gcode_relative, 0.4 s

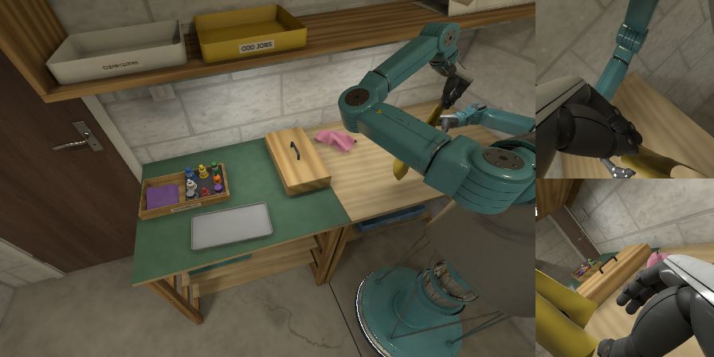R 463 -132 958, -54 81 -25, 83 55 -1, 44, tips 15 17 124, 21 76 125, 4 77 126. L 384 -21 1167, -6 1 -100, 12 99 0, 0, tips 12 -45 125, 22 -49 125, 3 -51 127. Base. Camera -122 677 1609, 65 -14 -75, -27 -96 -6

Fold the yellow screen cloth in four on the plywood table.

T1 G91 G1 X-2.2 Y-1.6 Z-0.5 A-1.0 B-0.7 C-6.4 S44.6
T2 G91 G1 X16.4 Y13.0 Z-0.6 A0.0 B-0.1 C16.5 S0.0
